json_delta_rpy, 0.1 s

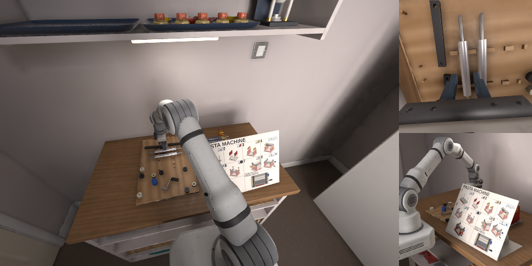R 674 241 924, 0 -1 -100, -100 -3 0, 32. Base. Camera 6 135 1608, 73 -14 -67, -18 -98 0

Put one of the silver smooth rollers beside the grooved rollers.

{"arm": {"position": {"x": 0.0, "y": -0.3, "z": -4.8}, "rotation": {"roll": 0.2, "pitch": -0.1, "yaw": 0.0}}}
